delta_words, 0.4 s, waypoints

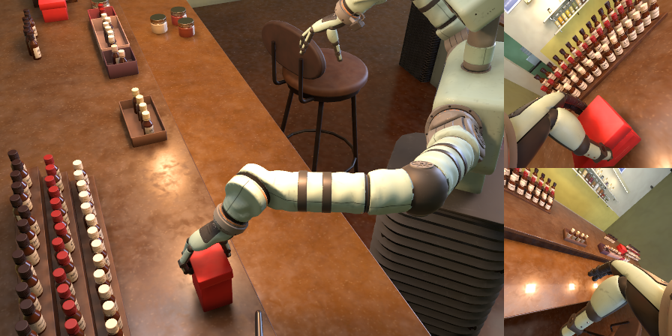R 175 628 1178, 0 100 0, -92 0 40, 81, tips 13 -10 103, 18 89 104, 3 90 105. L -88 785 638, 5 99 9, 94 -8 35, 64, tips 14 0 105, 17 -76 105, 3 -77 105. Camera 986, 0 65 76, 100 0 0

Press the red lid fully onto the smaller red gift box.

R right 0 tipaway 0 L right 2 down 8 away 4 tipnear 4 tipleft 2 close 15t499485501i500511500m500505500
